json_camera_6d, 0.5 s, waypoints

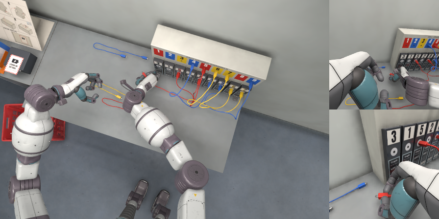R -109 -191 1299, -23 -41 88, 91 -41 5, 1, tips 24 43 133, 27 72 135, 9 55 84. L -295 -80 1046, 57 32 75, -24 95 -22, 14, tips 24 -34 133, 26 -82 136, 9 -54 93. Base. Camera 1286, -1 -15 -99
{"right": {"position": [-0.109, -0.191, 1.299], "rotation": [-0.345, -0.814, -0.467, 0.909, -0.414, 0.051], "gripper": 0.001, "thumb": [0.024, 0.043, 0.133], "index": [0.027, 0.072, 0.135], "middle": [0.009, 0.055, 0.084]}, "left": {"position": [-0.295, -0.080, 1.046], "rotation": [0.784, 0.056, -0.618, -0.241, 0.945, -0.220], "gripper": 0.014, "thumb": [0.024, -0.034, 0.133], "index": [0.026, -0.082, 0.136], "middle": [0.009, -0.054, 0.093]}, "base": [0.000, 0.000, 0.000]}

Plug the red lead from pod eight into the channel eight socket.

{"right": {"position": [-0.083, -0.179, 1.217], "rotation": [-0.284, -0.848, -0.448, 0.931, -0.355, 0.082], "gripper": 0.000, "thumb": [0.026, 0.052, 0.128], "index": [0.029, 0.064, 0.131], "middle": [0.009, 0.056, 0.080]}, "left": {"position": [-0.295, -0.080, 1.046], "rotation": [0.784, 0.056, -0.618, -0.241, 0.945, -0.220], "gripper": 0.014, "thumb": [0.024, -0.034, 0.133], "index": [0.025, -0.082, 0.135], "middle": [0.009, -0.054, 0.092]}, "base": [0.000, 0.000, 0.000]}
